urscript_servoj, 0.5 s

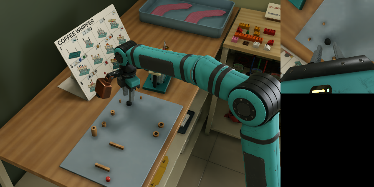R joints 42 14 94 0 72 -83, 605 -482 57, 0 0 -100, -66 75 0, 36. Camera 458 527 980, 7 -74 -67, -100 -10 1
servoj([0.7261, 0.2427, 1.6341, 0.0017, 1.2606, -1.4428])
rq_move(172)

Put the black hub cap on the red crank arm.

servoj([0.7257, 0.2510, 1.6540, 0.0007, 1.2349, -1.4416])
